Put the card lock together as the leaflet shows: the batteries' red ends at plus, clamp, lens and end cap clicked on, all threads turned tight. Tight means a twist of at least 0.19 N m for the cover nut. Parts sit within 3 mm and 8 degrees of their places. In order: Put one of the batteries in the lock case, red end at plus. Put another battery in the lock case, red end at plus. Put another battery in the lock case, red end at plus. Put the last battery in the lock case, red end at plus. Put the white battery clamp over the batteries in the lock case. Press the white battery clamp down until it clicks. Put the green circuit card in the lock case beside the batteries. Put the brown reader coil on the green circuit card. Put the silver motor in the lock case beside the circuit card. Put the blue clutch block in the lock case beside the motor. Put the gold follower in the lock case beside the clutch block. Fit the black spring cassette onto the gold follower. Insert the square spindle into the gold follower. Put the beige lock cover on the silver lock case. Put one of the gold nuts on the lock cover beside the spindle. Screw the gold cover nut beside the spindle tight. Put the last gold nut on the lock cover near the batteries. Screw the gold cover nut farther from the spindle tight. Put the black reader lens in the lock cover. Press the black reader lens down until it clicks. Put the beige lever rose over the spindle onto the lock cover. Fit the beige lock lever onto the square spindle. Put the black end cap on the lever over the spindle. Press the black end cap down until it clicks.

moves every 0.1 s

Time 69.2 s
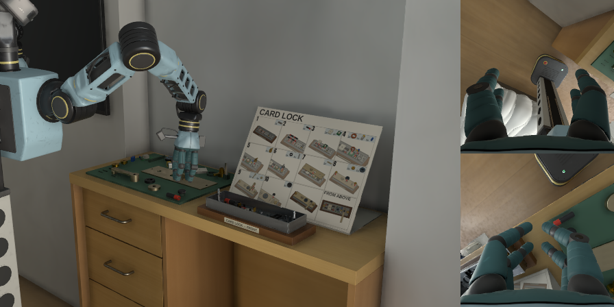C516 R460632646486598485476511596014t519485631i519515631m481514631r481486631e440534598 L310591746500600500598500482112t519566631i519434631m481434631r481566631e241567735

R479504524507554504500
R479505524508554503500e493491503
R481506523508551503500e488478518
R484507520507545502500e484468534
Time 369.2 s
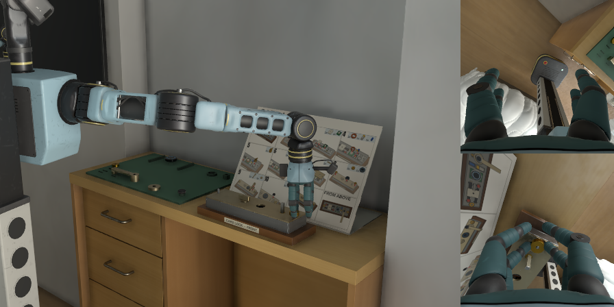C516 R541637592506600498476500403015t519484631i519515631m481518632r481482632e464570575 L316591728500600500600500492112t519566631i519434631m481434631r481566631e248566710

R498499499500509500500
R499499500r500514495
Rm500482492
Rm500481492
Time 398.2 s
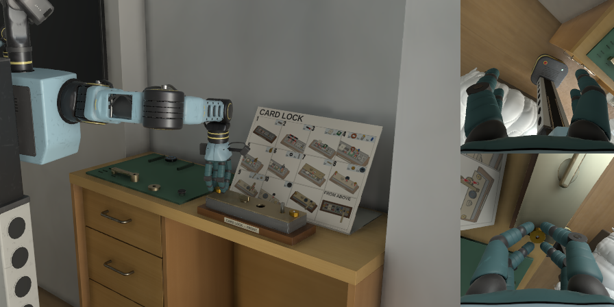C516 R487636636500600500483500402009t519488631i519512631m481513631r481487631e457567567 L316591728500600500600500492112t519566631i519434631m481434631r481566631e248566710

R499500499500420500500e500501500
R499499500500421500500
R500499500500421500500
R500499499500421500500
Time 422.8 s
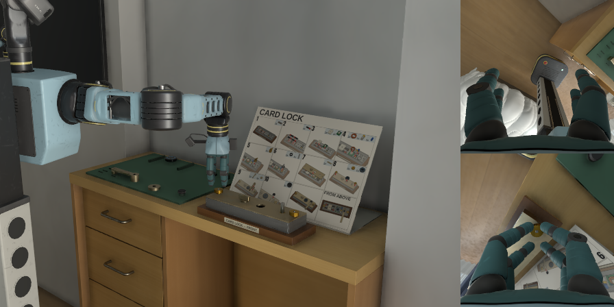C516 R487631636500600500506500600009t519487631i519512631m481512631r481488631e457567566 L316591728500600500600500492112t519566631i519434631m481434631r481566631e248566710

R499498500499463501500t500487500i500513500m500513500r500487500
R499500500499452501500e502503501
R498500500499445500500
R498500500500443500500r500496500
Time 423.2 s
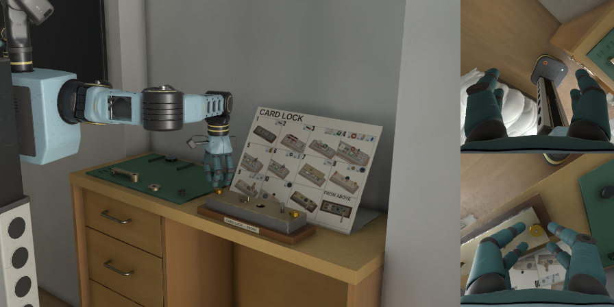C516 R487631636500600499455500589034t519475631i519524631m481524631r481476631e457567567 L316591728500600500600500492112t519566631i519434631m481434631r481566631e248566710

R498500501500442500500
R498499501500442500500e501502501
R498499501499442500500
R498500500499442500500
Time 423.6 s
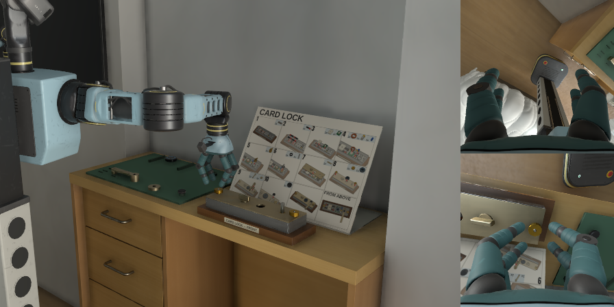C516 R487631637500600499410500543035t519474631i519525631m481525631r481475631e457567567 L316591728500600500600500492112t519566631i519434631m481434631r481566631e248566710

R498500500499442500500
R497500500499441500500
R497500501499441500500e501503500
R498500501499441500500
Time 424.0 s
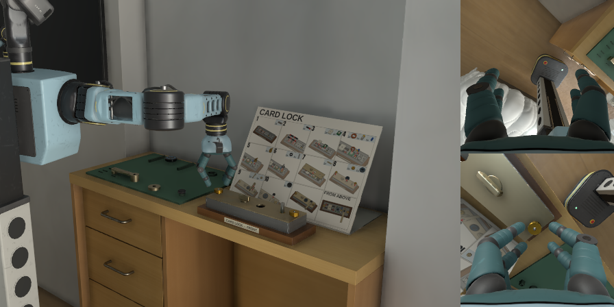C516 R486632637501600498402500478035t519474631i519525631m481525631r481475631e458567567 L316591728500600500600500492112t519566631i519434631m481434631r481566631e248566710

R498500501499442500500
R498500500499442500500
R497500500500442500500
R498499500500442499500e497500497
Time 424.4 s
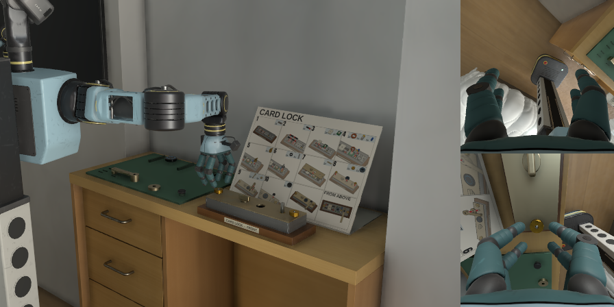C516 R486632637502600498436500423035t519474631i519525631m481525631r481475631e458567568 L316591728500600500600500492112t519566631i519434631m481434631r481566631e248566710

R498499500500442499500
R498499500500442499500
R498500500500442499500
R498500500500441500500e497502496
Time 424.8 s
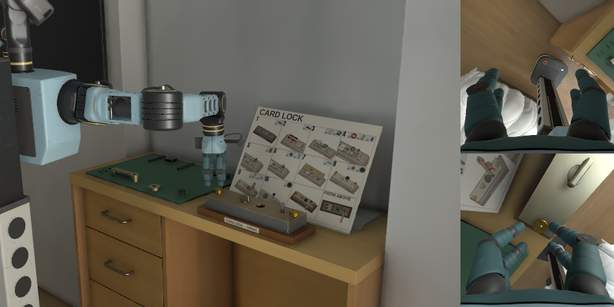C516 R485632638504600500497500400035t519474631i519525631m481525631r481475631e457567567 L316591728500600500600500492112t519566631i519434631m481434631r481566631e248566710

R498500500500441500500
R498500500500442499500
R498500500500442499500
R498500500501442499500
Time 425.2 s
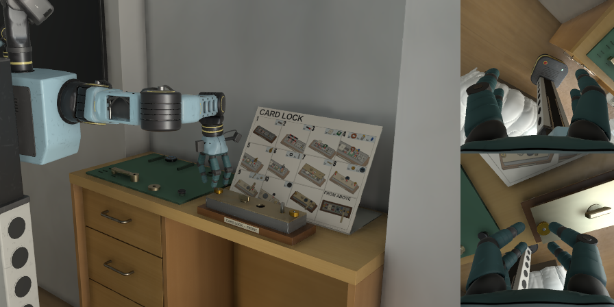C516 R485632638504600502559500419035t519474631i519525631m481525631r481475631e456567566 L316591728500600500600500492112t519566631i519434631m481434631r481566631e248566710

R498500500501442500500e498500499
R498500500501442500500
R498500500500442500500
R499500500501441500500e500502500
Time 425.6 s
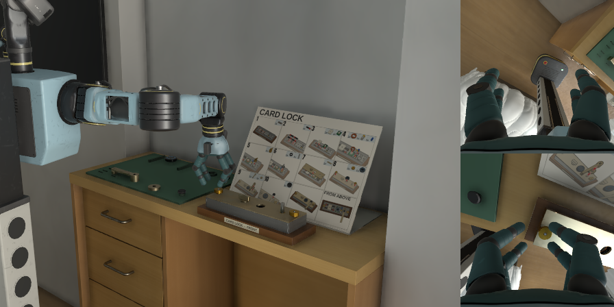C516 R484632638501600504596500472035t519474631i519525631m481525631r481475631e455567565 L316591728500600500600500492112t519566631i519434631m481434631r481566631e248566710

R498500500501441500500
R498500501501441500500
R498500501501442500500
R499500501500443500500e504502503
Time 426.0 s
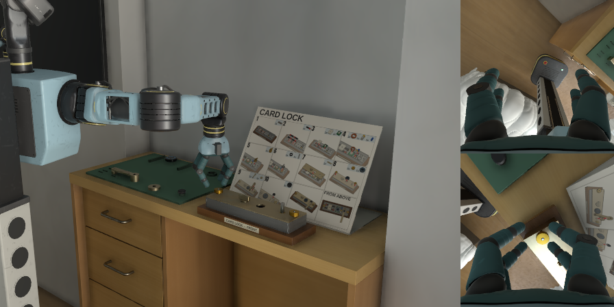C516 R484632639498600505593500537035t519474631i519525631m481525631r481475631e456567566 L316591728500600500600500492112t519566631i519434631m481434631r481566631e248566710

R499500500500448500500
R499500500500456500500
R498500500500467500500
R498500500500478500500
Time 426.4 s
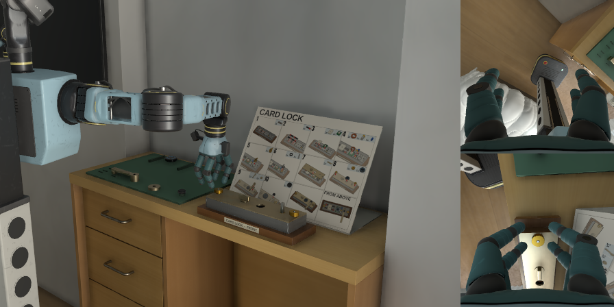C516 R484632639496600504565500576035t519474631i519525631m481525631r481475631e457567567 L316591728500600500600500492112t519566631i519434631m481434631r481566631e248566710

R499501500
R499502499500495500500
R500502499
hold
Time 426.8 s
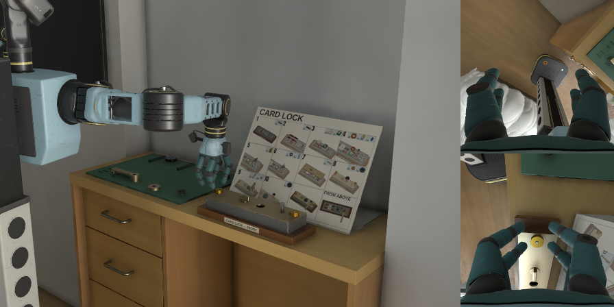C516 R484633639495600503559500580035t519474631i519525631m481525631r481475631e457567567 L316591728500600500600500492112t519566631i519434631m481434631r481566631e248566710

hold
R499500499
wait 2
R499504499
R499507498
R499510498
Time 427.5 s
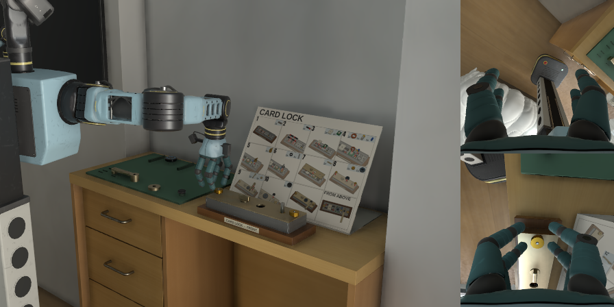C516 R483634639495600503560500580035t519474631i519525631m481525631r481475631e457567567 L316591728500600500600500492112t519566631i519434631m481434631r481566631e248566710

R500509499
R500507500
R499504500
R499502499
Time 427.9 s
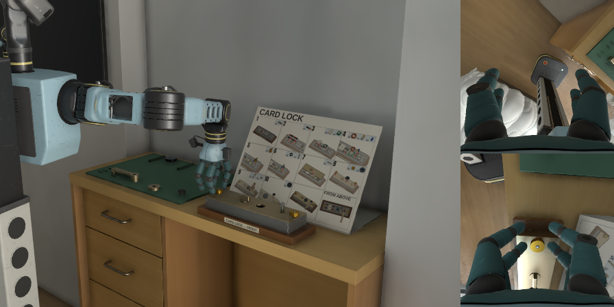C516 R484637639495600503560500580035t519474631i519525631m481525631r481475631e458567567 L316591728500600500600500492112t519566631i519434631m481434631r481566631e248566710

hold
hold
Rt500504500i500495500m500495500r500505500
hold
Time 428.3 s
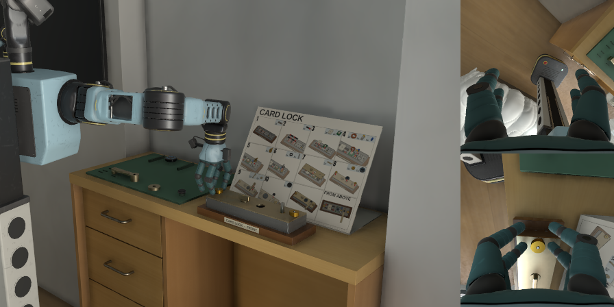C516 R483637638495600503560500580034t519475631i519525631m481525631r481475631e458567567 L316591728500600500600500492112t519566631i519434631m481434631r481566631e248566710

Rt500504500i500495500m500495500r500505500
Rt500504500i500495500m500495500r500505500
Rt500504500
Rt500500501i500499500m500499500r500501500
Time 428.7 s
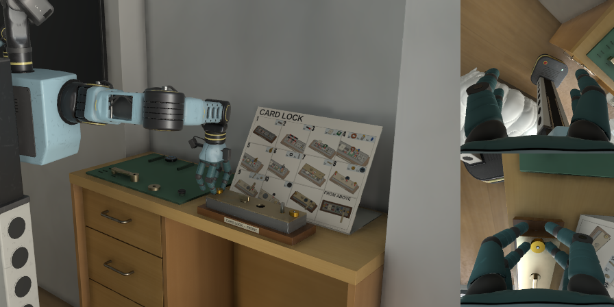C516 R483637639495600503560500580023t519480631i519519631m481520631r481481631e458567567 L316591728500600500600500492112t519566631i519434631m481434631r481566631e248566710

Rt500504499i500492497m500491497r500508497
Rt500509496i500484493m500483493r500517493
Rt500512495i500480491m500478491r500521491
Rt500508496i500487494m500481492r500518492
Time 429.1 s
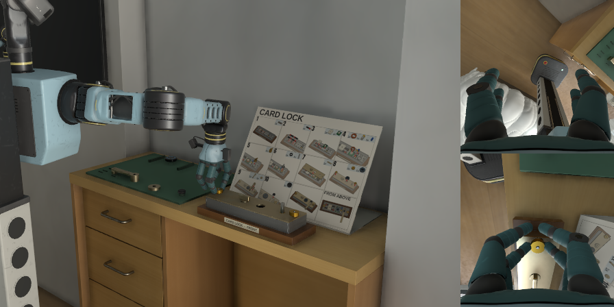C516 R483637639495600503559500580002t519488628i519506626m481518631r481483630e458567567 L316591728500600500600500492112t519566631i519434631m481434631r481566631e248566710

Rt500502500i500496499m500483494r500516494
Rt500493504i500515506m500499500r500500501
hold
Rm500498500r500500501
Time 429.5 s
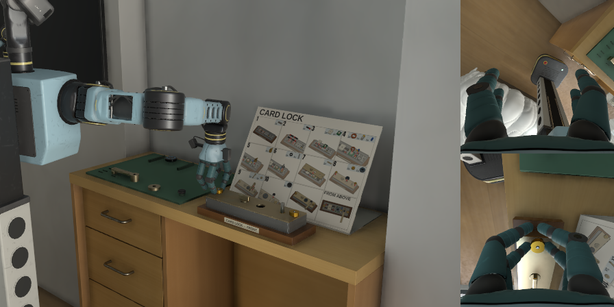C516 R483637639495600503559500580010t519485630i519511629m481519631r481482631e458567567 L316591728500600500600500492112t519566631i519434631m481434631r481566631e248566710

hold
R499500500500501500500t500501500i500498500m500496499r500505499
R500500500500504500500t500506498i500491497m500490496r500511496
R500500500500506500500t500510496i500484494m500483493r500517493e500504499
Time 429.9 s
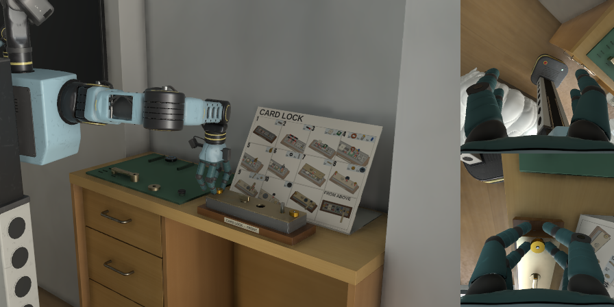C516 R483637639495600503560500580014t519485631i519514630m481519631r481482632e458567567 L316591728500600500600500492112t519566631i519434631m481434631r481566631e248566710

R500500500501508500500t500510496i500484494m500481493r500519492
R500499500501508500500t500496502i500506503m500497500r500502500
R500499500500508500500
R500499501500508500500i500511504m500496500
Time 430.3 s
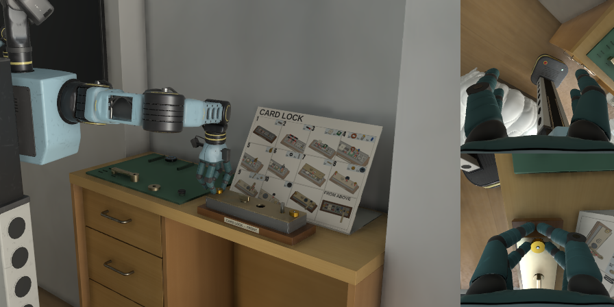C516 R484637639496600504567500574007t519487630i519510629m481520632r481482632e457568567 L316591728500600500600500492112t519566631i519434631m481434631r481566631e248566710

R500500501500508500500m500494500
R500500500500508500500m500493499r500504499
R500500500500508500500r500505499
R501500499500508500500m500493498r500506498
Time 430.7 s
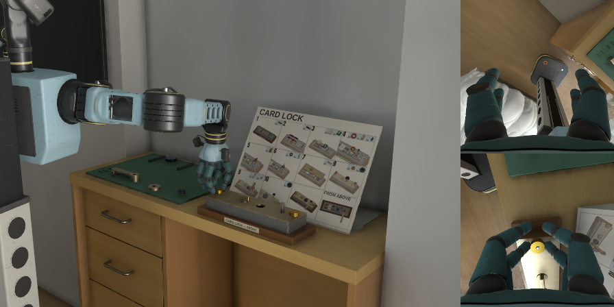C516 R484637639496600504573500568015t519484631i519516631m481519632r481481632e458568567 L316591728500600500600500492112t519566631i519434631m481434631r481566631e248566710

R501500499500509500500m500492498
R501500499500509500500r500507498
R501500499500508500500m500491497
R501500499500508500500r500508498
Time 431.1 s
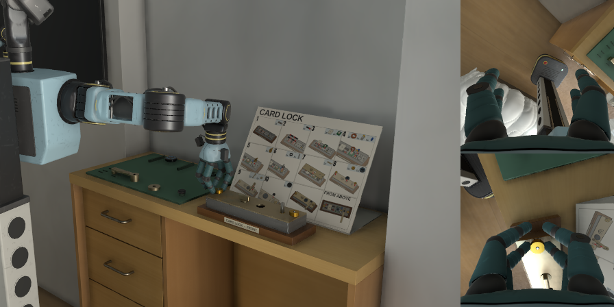C516 R484637640496600505579500561015t519484631i519516631m481519632r481482632e458568568 L316591728500600500600500492112t519566631i519434631m481434631r481566631e248566710

R501500499500508500500m500490497
R501500498500508500500r500508497
R501500498500509500500m500489496r500509497
R501500498500509500500
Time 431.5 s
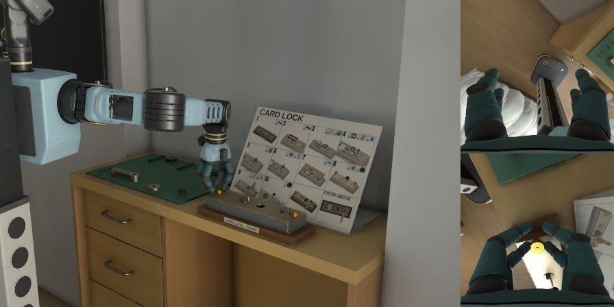C516 R485637640497600505584500553015t519484631i519516631m481519632r481482632e458568568 L316591728500600500600500492112t519566631i519434631m481434631r481566631e248566710

R501500498500509500500m500488496r500509497
R500500498500508500500
R500500498500508500500m500487495r500510496
R500500499500508500500
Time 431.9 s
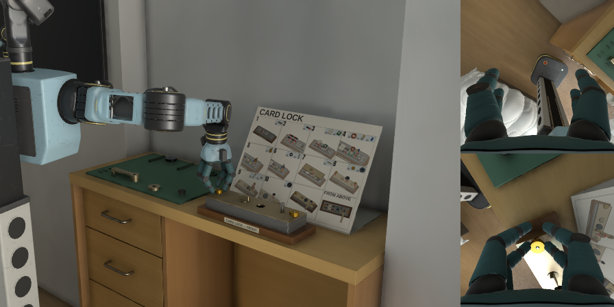C516 R485637640497600505589500545015t519484631i519516631m481519632r481483632e458568568 L316591728500600500600500492112t519566631i519434631m481434631r481566631e248566710

R500500499500508500500m500486495r500510496
R500499499500508500500r500510496
R500499499500508500500m500485495r500511497
R500499499500507500500m500485494
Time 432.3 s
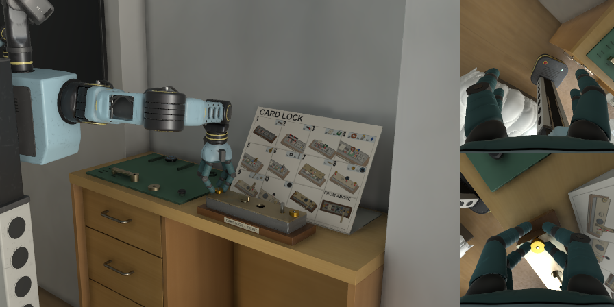C516 R486637640498600506593500537015t519484631i519516631m481518632r481483631e458568568 L316591728500600500600500492112t519566631i519434631m481434631r481566631e248566710

Rm500484494
Rr500511496
Rm500484494r500512496
Rm500483494
hold
R499499499500501500500m500482493
R499499499500504500500r500513495
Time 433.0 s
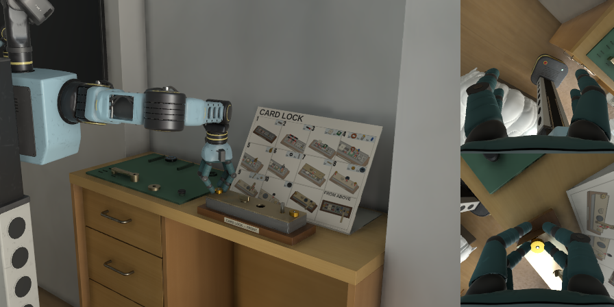C516 R486637640498600506594500534015t519484631i519516631m481518632r481483631e458568568 L316591728500600500600500492112t519566631i519434631m481434631r481566631e248566710

R499499500500507500500
R500499500500509500500m500481493
R500499500500510500500r500513495
R500499499500510500500m500480492
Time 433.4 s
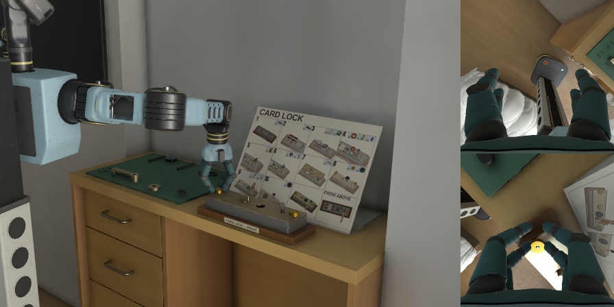C516 R486637640498600506597500526015t519484631i519516631m481518632r481483631e458568568 L316591728500600500600500492112t519566631i519434631m481434631r481566631e248566710

R500499499500510499500r500514495
R500499499500511499500e499504498
R500499499500510500500
R499499499500508500500m500479491
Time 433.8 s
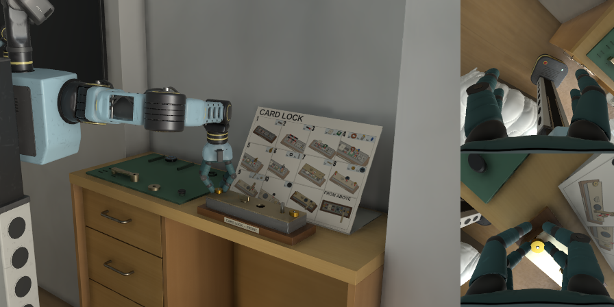C516 R487637640499600506599500515015t519484631i519516631m481518632r481483631e458568568 L316591728500600500600500492112t519566631i519434631m481434631r481566631e248566710

Rr500515495
Rm500478491
hold
Rr500515494
Rm500477490
R499499499500503500500r500516494
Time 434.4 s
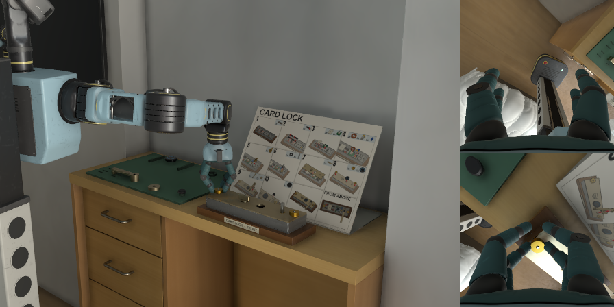C516 R487637640500600506599500512015t519484631i519516631m481518632r481483631e458568568 L316591728500600500600500492112t519566631i519434631m481434631r481566631e248566709

R500499499500508500500
R500499500500510500500m500476490
Rm500476489
hold
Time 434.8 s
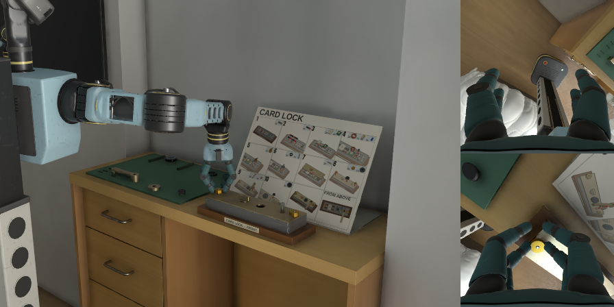C516 R487637640500600506600500504015t519484631i519516631m481518632r481483632e458568568 L316591728500600500600500492112t519566631i519434631m481434631r481566631e248566709

Rm500475489r500517493
hold
hold
R499499499500505500500m500475488
R499499499500509500500m500474488r500518493
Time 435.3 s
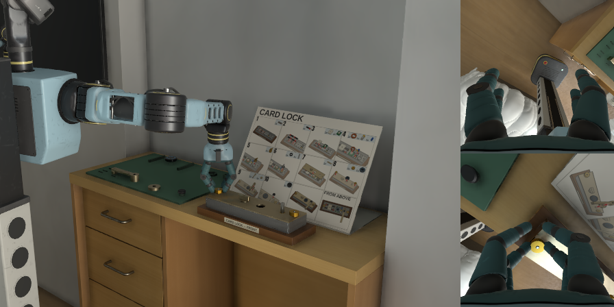C516 R487637640500600506600500501015t519484631i519516631m481517632r481483632e458568568 L316591728500600500600500492112t519566631i519434631m481434631r481566631e248566710

R499499499500510500500
hold
Rr500518492
Rm500473487r500519492
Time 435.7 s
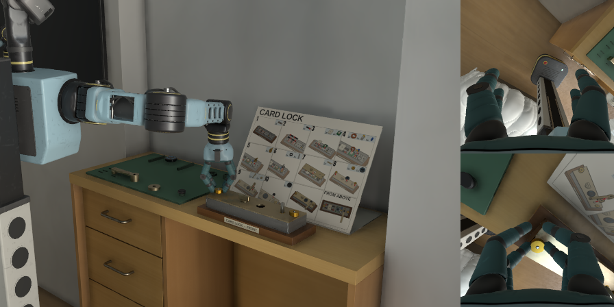C516 R488637640500600506600500494015t519484631i519516631m481518632r481483631e458568568 L316591728500600500600500492112t519566631i519434631m481434631r481566631e248566710

hold
hold
R499499499500505500500m500472487
R499499499500509500500
R499499499500509500500m500472486r500520491
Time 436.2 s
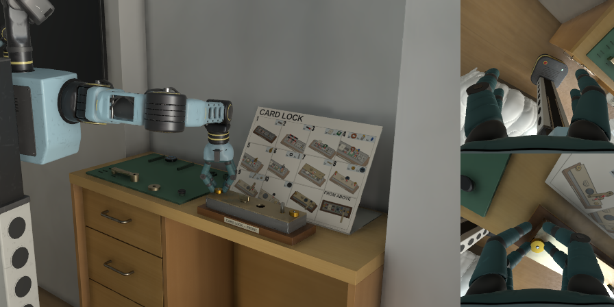C516 R488637640501600506599500489015t519484631i519516631m481518632r481483631e458568568 L316591728500600500600500492112t519566631i519434631m481434631r481566631e248566709

hold
Rm500471486
R498499499500502500500
Rr500521491
Rm500471485
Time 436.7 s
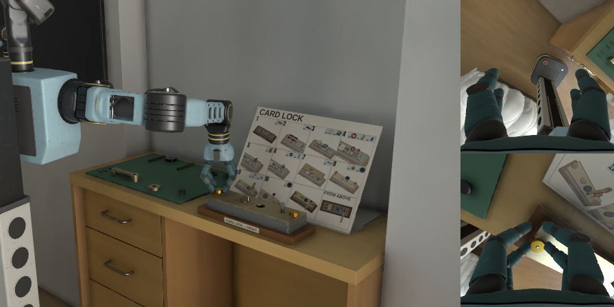C516 R488637640501600506599500486015t519484631i519516631m481517632r481483631e458568568 L316591728500600500600500492112t519566631i519434631m481434631r481566631e248566709

R498499499500504500500m500470485
R499499499500508500500
R499499499500510500500
Rr500522490
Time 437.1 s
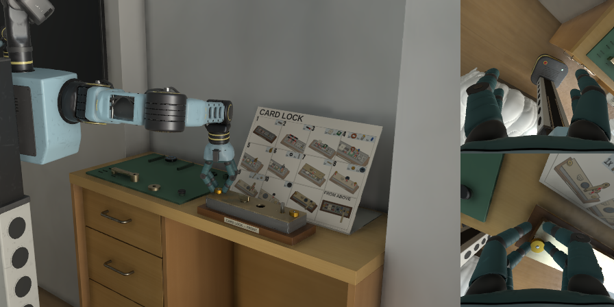C516 R488637640501600506598500479015t519484631i519516631m481517632r481483631e458568568 L316591728500600500600500492112t519566631i519434631m481434631r481566631e248566709

Rm500469484
hold
hold
R499499499500506500500r500523490
R499499499500510500500m500468483
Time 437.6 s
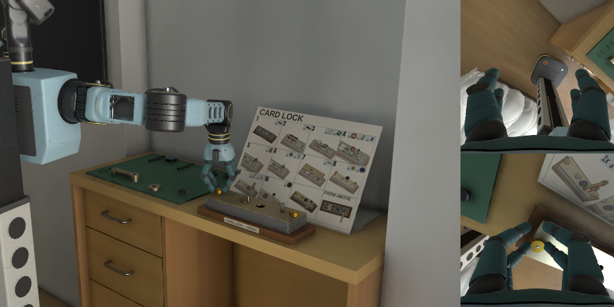C516 R488637640501600506597500477015t519484631i519516631m481517632r481483631e458568568 L316591728500600500600500492112t519566631i519434631m481434631r481566631e248566709

R499499499500510500500
hold
Rr500524489
hold
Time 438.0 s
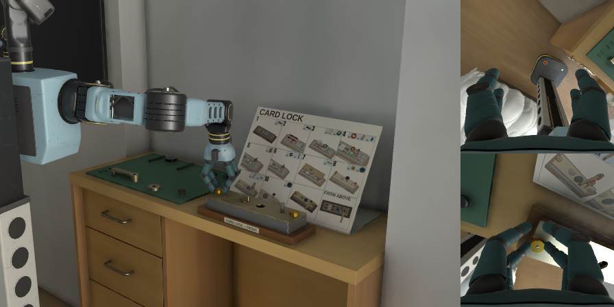C516 R489637640502600505595500469015t519484631i519516631m481517632r481483631e458568568 L316591728500600500600500492112t519566631i519434631m481434631r481566631e248566710

Rm500467482
hold
Rt500490500i500510500m500476486r500514492
Rm500478486r500512492
Ri500509500m500480487r500511492
Rm500481489r500510494
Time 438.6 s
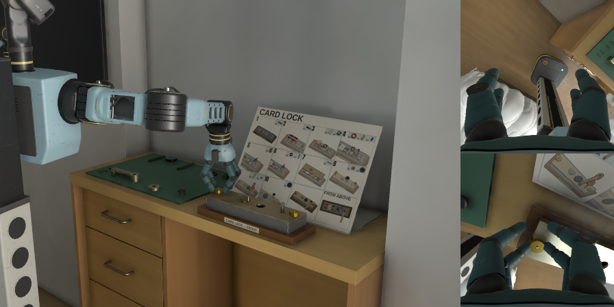C516 R489638640502600505595500469033t519475631i519524631m481517629r481482629e458568568 L317591728500600500600500492112t519566631i519434631m481434631r481566631e248566710

Rm500483490r500509495
Rm500484491r500508496
R497495500m500486493r500506497
R497492499m500487494r500505498
R497485499m500488495r500504499
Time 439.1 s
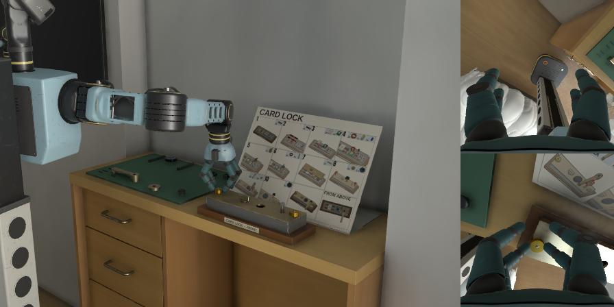C516 R489637640502600506595500469036t519474631i519526631m481517628r481481628e458568568 L316591728500600500600500492112t519566631i519434631m481434631r481566631e248566709

R497477498m500490496r500503500
R495474501m500497499r500498502
R491474506499501500500m500511505r500492503
R483474513498500500500t500502500i500497500m500513506r500494503
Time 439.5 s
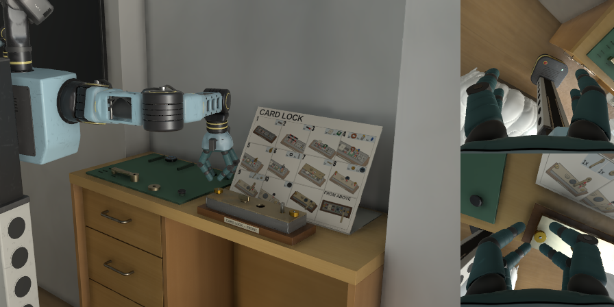C516 R487629641502600505595500468036t519474631i519526631m481513627r481480630e457567567 L316591728500600500600500492112t519566631i519434631m481434631r481566631e248566710

R474473520497500501500m500512505r500495502e512507512
R470473524496500501500e516508516
R471475524
R476480519497500501500
